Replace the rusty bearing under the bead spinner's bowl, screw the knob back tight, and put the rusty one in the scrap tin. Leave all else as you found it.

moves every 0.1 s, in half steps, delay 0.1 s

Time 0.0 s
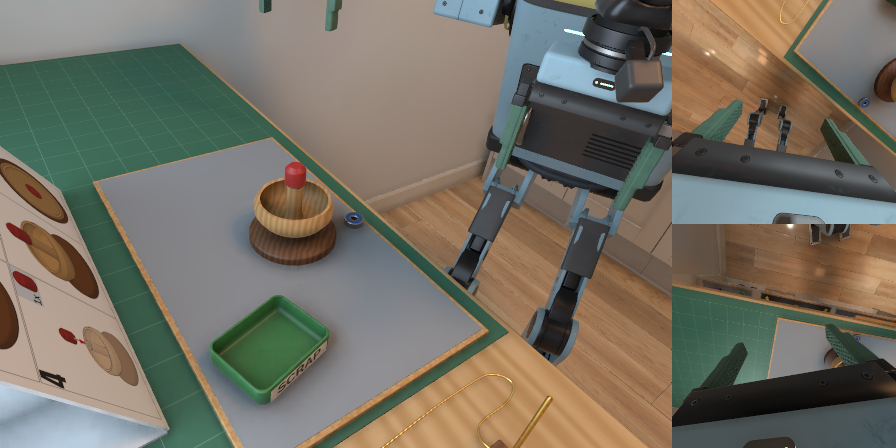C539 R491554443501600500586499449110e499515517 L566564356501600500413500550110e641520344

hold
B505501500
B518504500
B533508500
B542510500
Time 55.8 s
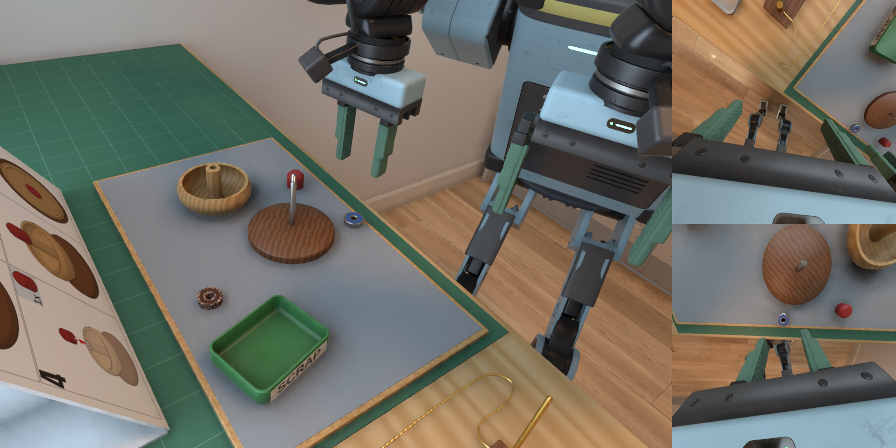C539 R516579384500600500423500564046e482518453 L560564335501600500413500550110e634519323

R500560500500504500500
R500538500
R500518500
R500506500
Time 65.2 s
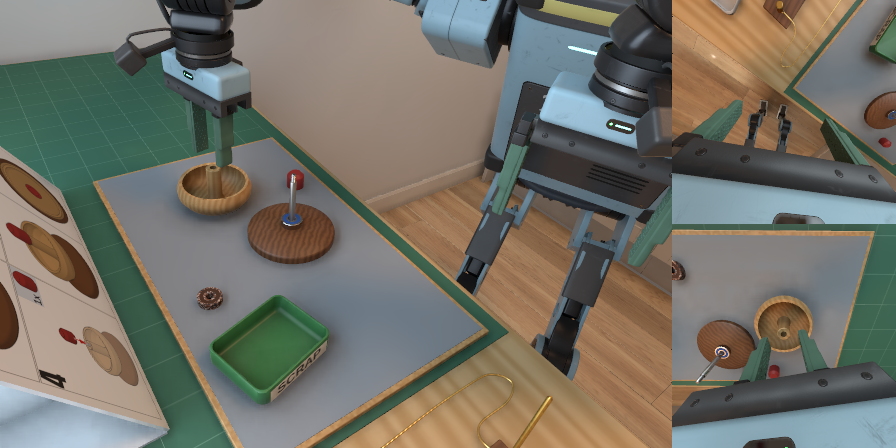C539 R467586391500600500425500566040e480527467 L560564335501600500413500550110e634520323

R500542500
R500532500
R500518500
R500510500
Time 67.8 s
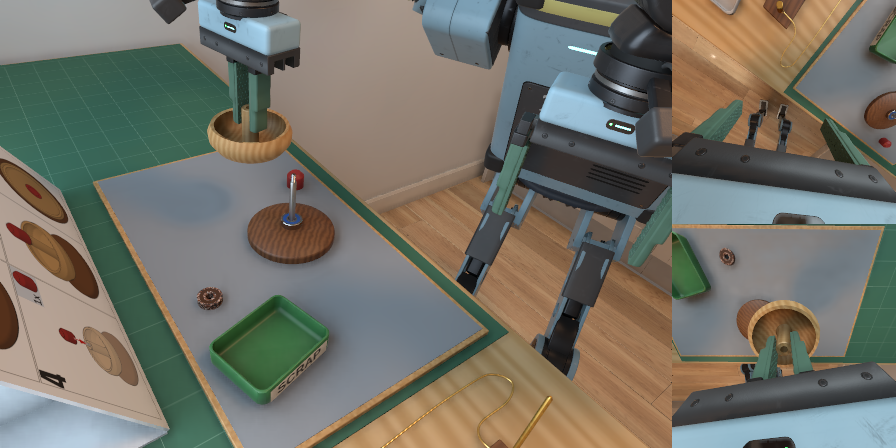C539 R483567381500600500425500566019e482517458 L560564335501600500413500550110e634520323

R547498471
R525500485
R512502494
R503504499
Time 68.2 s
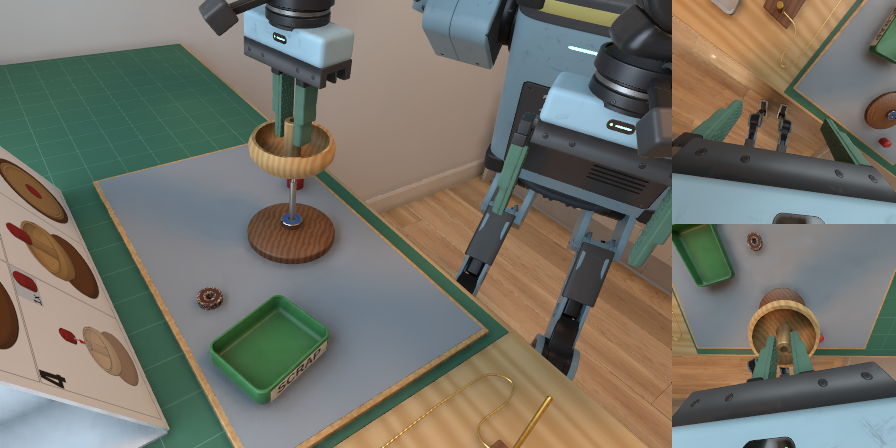C539 R494567375500600500425500566019e483515451 L560564335501600500413500550110e634520323

R500506500
hold
R500504500
hold
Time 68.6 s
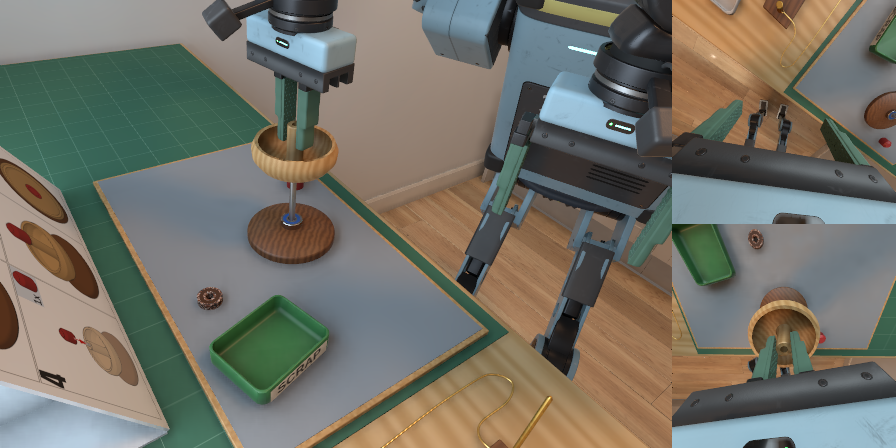C539 R495568375500600500425500566019e483515451 L560564335501600500413500550110e634520323

hold
hold
R500502500
R500506500
R499510497
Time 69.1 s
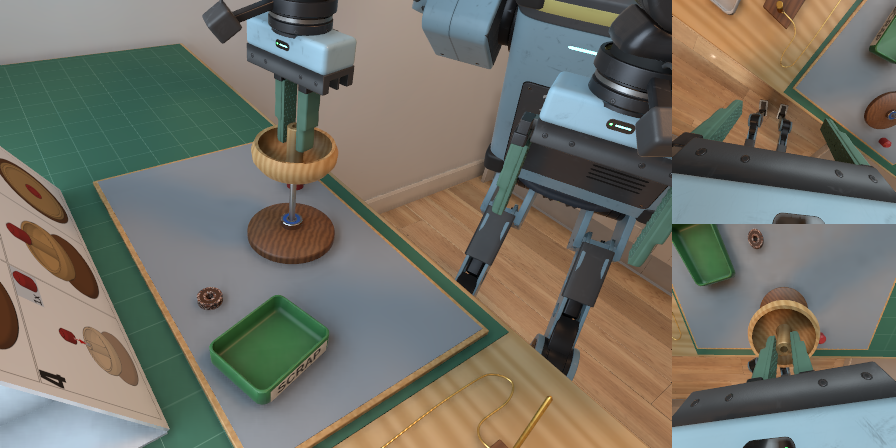C539 R495568375500600500425500566019e483515451 L560564335501600500413500550110e634520323

R499516497
R500520500
R500522500
R500528500
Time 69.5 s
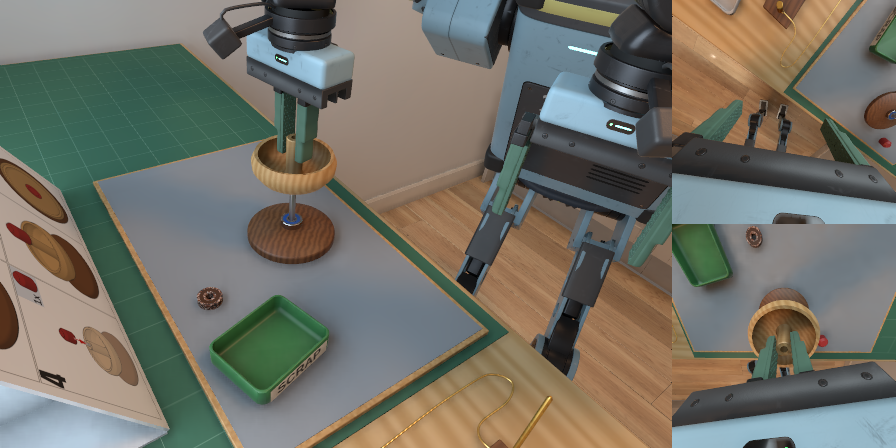C539 R495572374500600500425500566019e483516450 L560564335501600500413500550110e634520323

R500536500
R500546500
R500550500
R500544500
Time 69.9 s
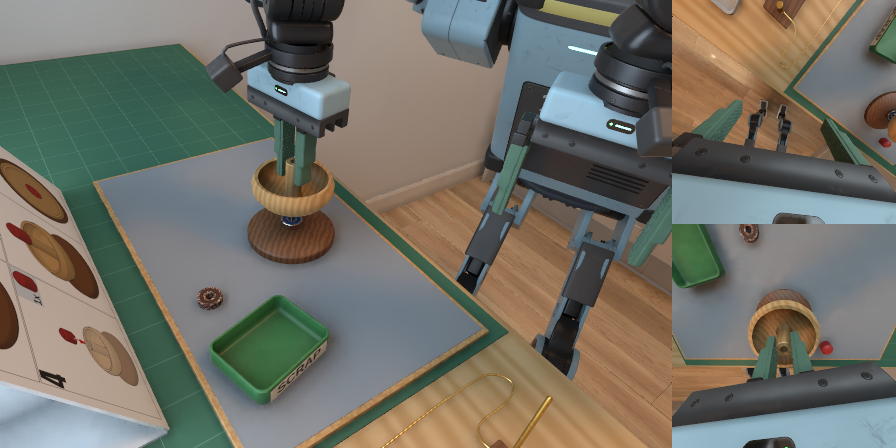C539 R495581374500600500425500566019e482519450 L560564335501600500413500550110e634520323

R498534499
R500520500
R500510500
hold
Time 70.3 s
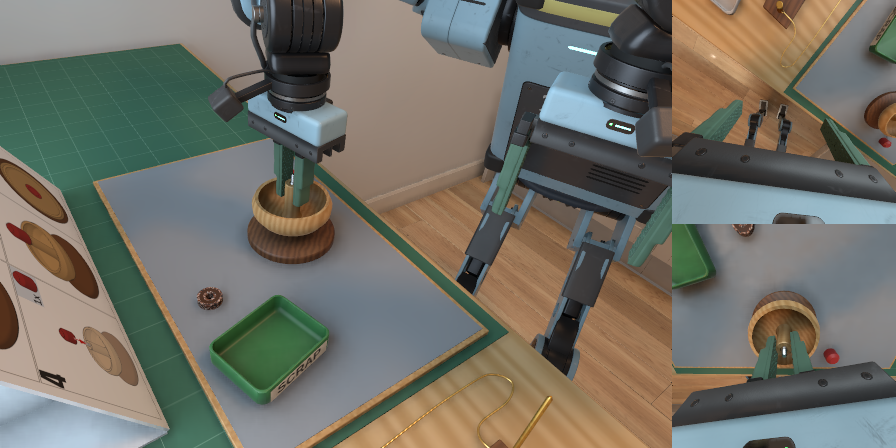C539 R495587374500600500425500566019e482521449 L560564335501600500413500550110e634520323

hold
R500502500500500500525
hold
hold
hold
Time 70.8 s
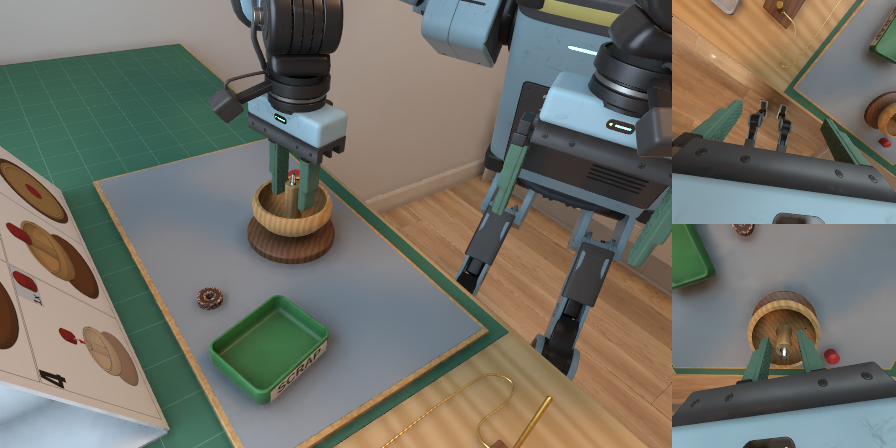C539 R495588374500600500425500566036e482521449 L560564335501600500413500550110e634520323

R500494500
R500482500
R500464500
R500444500e504488502
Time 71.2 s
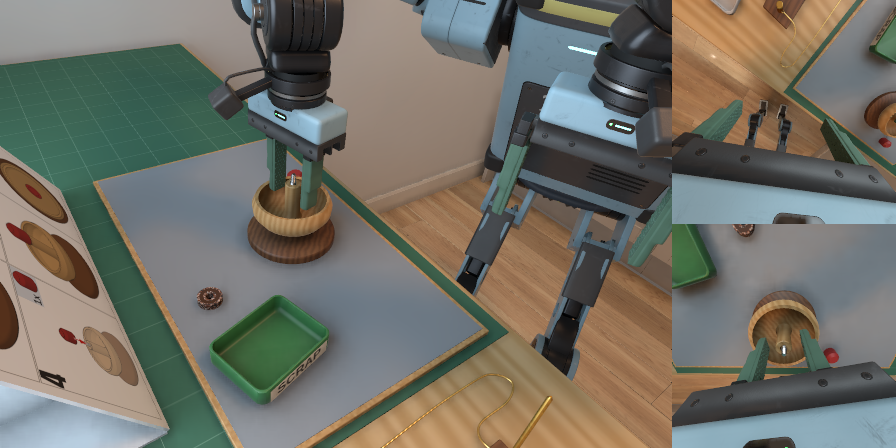C539 R495587374500600500425500566044e482521450 L560564335501600500413500550110e634520323

R501440507
R500456522
R500482542
R497516561
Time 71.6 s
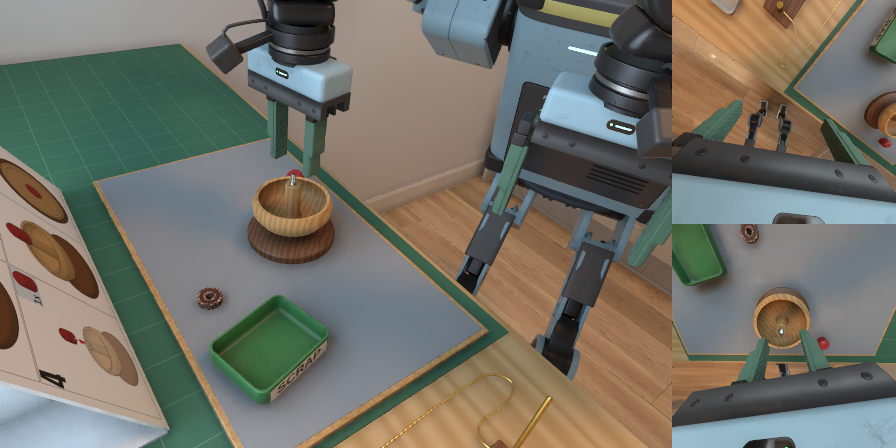C539 R495576376500600500425500566044e482518453 L560564335501600500413500550110e634520323

R498540574
R499550581
R499552577
R498554568
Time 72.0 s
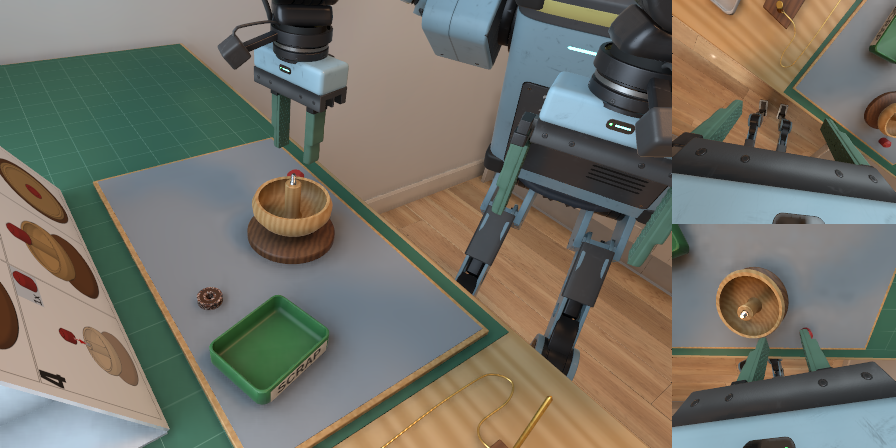C539 R495581392500600500425500566044e481524468 L560564335501600500413500550110e634520323

R498546550
R500530529
R498518513
R500508504
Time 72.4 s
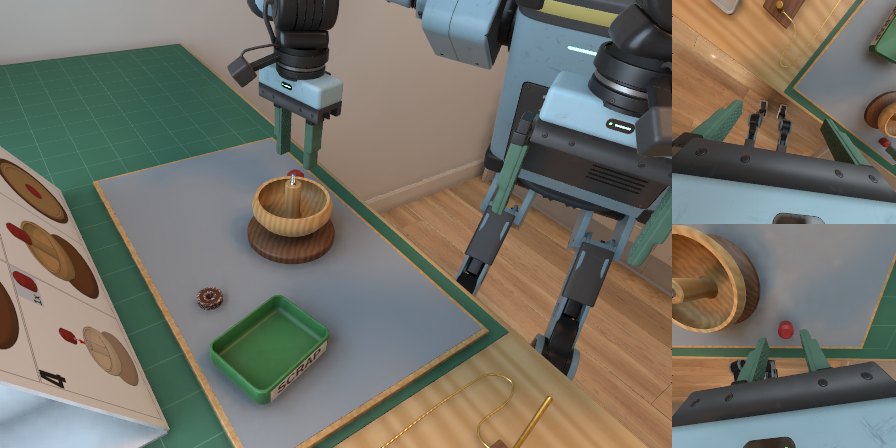C539 R495590403500600500425501566044e481532479 L560564335501600500413500550110e634520323

hold
R500500500
hold
hold
R500512500
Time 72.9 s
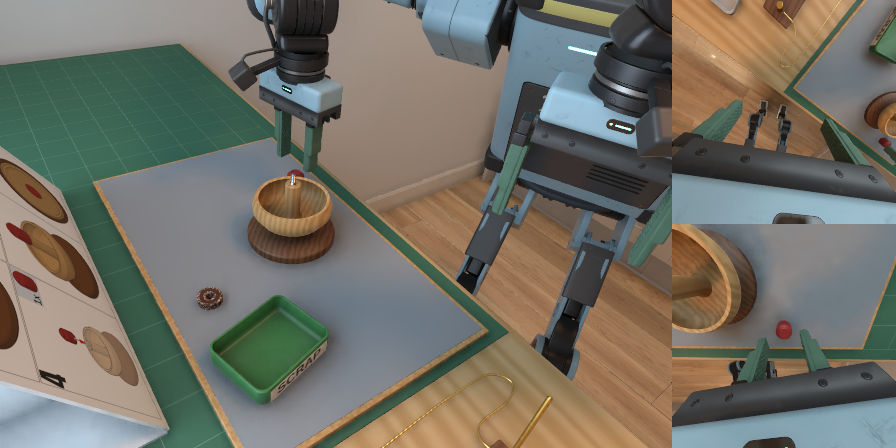C539 R495592404500600500425500566044e481532479 L560564335501600500413500550110e634520323

R501526498
R501538498
R498542499
R498530499
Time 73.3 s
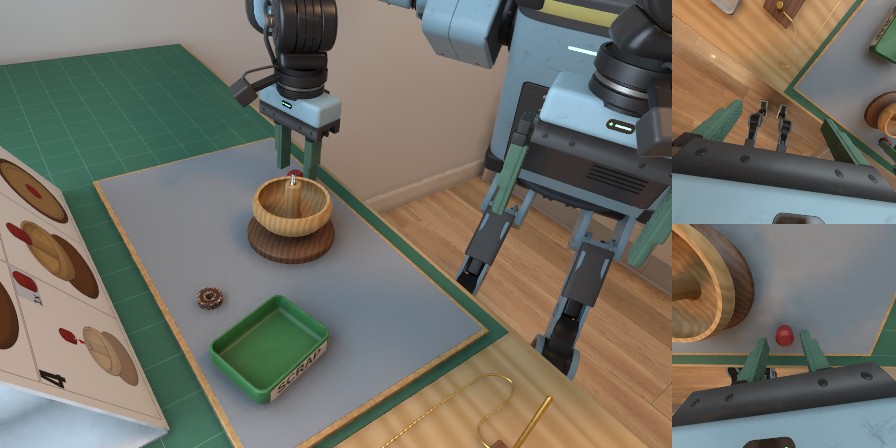C539 R495598403500600500425500566044e481533479 L560564335501600500413500550110e634520323

R500516500
R500508500
R500504500
hold
